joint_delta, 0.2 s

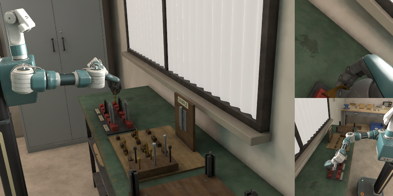R joints 82 -8 -89 77 44 -87 86, 550 230 884, 1 -1 -100, 100 0 1, 0, tips 15 41 125, 24 54 125, 6 54 125, -10 43 56, -22 42 51. Torso joints 631. Base. Camera 187 -1647 1490, 28 90 -33, 95 -31 -6

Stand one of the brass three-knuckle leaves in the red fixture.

R500496495502492495508500t502516494i498494497m499492496r500500500l500500500 B500500500
